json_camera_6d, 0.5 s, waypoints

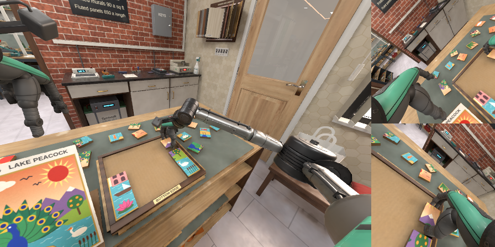R -76 81 555, -7 86 51, -58 -45 68, 52, tips 15 14 124, 24 80 125, 6 81 125, -10 42 57, -21 41 51. L -307 -14 282, -7 86 51, 36 50 -79, 91, tips 15 7 124, 24 -97 127, 7 -102 125, -10 -40 66, -21 -39 60. Base. Camera 406, 7 -85 -52
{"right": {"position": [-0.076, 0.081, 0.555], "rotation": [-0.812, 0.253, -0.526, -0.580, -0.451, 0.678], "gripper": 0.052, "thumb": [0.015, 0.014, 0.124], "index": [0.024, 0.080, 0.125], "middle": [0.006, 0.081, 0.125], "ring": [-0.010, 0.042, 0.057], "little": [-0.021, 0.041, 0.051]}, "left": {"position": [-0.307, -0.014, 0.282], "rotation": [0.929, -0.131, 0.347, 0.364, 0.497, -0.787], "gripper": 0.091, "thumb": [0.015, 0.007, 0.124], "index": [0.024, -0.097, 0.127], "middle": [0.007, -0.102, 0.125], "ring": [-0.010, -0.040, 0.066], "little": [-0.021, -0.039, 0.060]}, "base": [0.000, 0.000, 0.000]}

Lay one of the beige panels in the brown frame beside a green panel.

{"right": {"position": [-0.076, 0.089, 0.562], "rotation": [-0.812, 0.252, -0.526, -0.579, -0.452, 0.678], "gripper": 0.037, "thumb": [0.015, 0.021, 0.124], "index": [0.023, 0.076, 0.125], "middle": [0.006, 0.078, 0.125], "ring": [-0.010, 0.042, 0.057], "little": [-0.021, 0.041, 0.052]}, "left": {"position": [-0.307, -0.014, 0.282], "rotation": [0.929, -0.131, 0.347, 0.365, 0.497, -0.787], "gripper": 0.092, "thumb": [0.015, 0.007, 0.124], "index": [0.023, -0.102, 0.125], "middle": [0.006, -0.101, 0.125], "ring": [-0.010, -0.040, 0.066], "little": [-0.021, -0.039, 0.060]}, "base": [0.000, 0.000, 0.000]}
